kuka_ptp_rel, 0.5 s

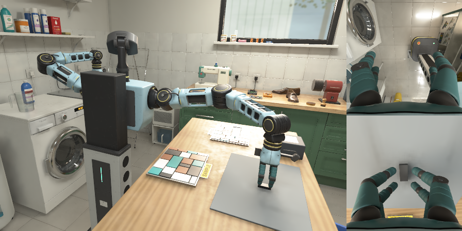R joints 147 76 49 59 73 83 -137, -122 -736 42, 0 0 -100, -100 4 0, 30, tips 19 -23 131, 19 23 131, -19 23 131, -19 -23 131. L joints 37 122 -12 128 -53 95 -64, 300 349 200, -1 1 -100, 0 -100 -1, 112, tips 19 66 131, 19 -66 131, -19 -66 131, -19 66 131. Torso joints 637. Base. Camera -899 -647 522, 89 33 -32, 36 -93 3

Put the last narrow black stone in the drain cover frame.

R: PTP_REL {A1 -0.11, A2 0.53, A3 4.26, A4 0.36, A5 -2.03, A6 -3.88, A7 -0.42}
R: GRIP(20.7)
R: SET_thumb({thumb_x 0.0, thumb_y 4.8, thumb_z 0.0})
R: SET_index({index_x 0.0, index_y -4.9, index_z 0.0})
R: SET_middle({middle_x 0.0, middle_y -5.2, middle_z 0.2})
R: SET_ring({ring_x 0.0, ring_y 4.9, ring_z -0.1})
